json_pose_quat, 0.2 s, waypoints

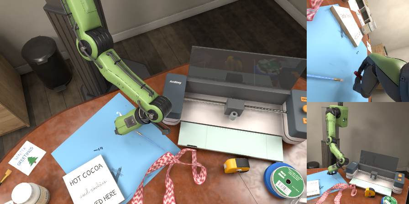R 338 -445 792, -35 32 -88, -66 -75 -1, 0, tips 18 35 106, 19 55 107, 7 43 67, -10 40 60. Camera 597 -742 1634, -21 45 -87, 93 36 -3
{"arm": {"position": [0.338, -0.445, 0.792], "rotation": [0.092, -0.907, 0.343, 0.225], "gripper": 0.000, "thumb": [0.018, 0.035, 0.106], "index": [0.019, 0.055, 0.107], "middle": [0.007, 0.043, 0.067], "ring": [-0.010, 0.040, 0.060]}}

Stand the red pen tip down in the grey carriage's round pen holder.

{"arm": {"position": [0.394, -0.448, 0.809], "rotation": [0.104, -0.942, 0.281, 0.149], "thumb": [0.018, 0.038, 0.105], "index": [0.019, 0.052, 0.106], "middle": [0.007, 0.043, 0.066], "ring": [-0.010, 0.041, 0.059]}}
